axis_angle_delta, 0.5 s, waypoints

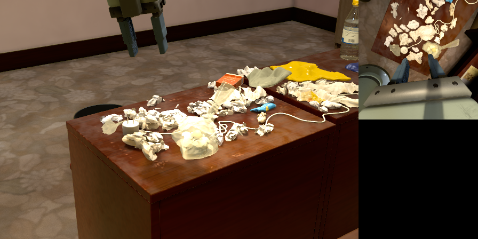R 185 -715 648, 7 -20 -98, -28 -94 18, 50. Camera -736 -714 927, 90 -6 -43, -7 -100 0

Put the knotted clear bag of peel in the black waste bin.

position: -2.7 -3.9 -2.0; rotation: -0.26 -0.35 -0.90 32.3
